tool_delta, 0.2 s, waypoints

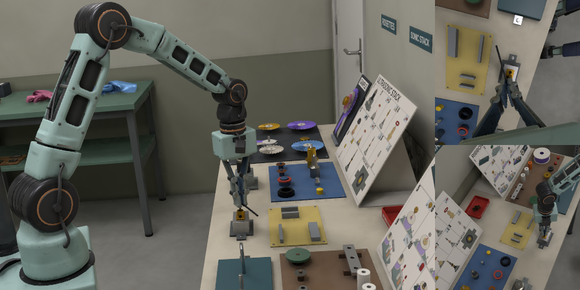R 1 569 1277, 0 100 1, -91 1 -41, 3. Base. Camera 646, -3 31 95, 100 10 0

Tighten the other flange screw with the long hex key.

R499502501499500557497
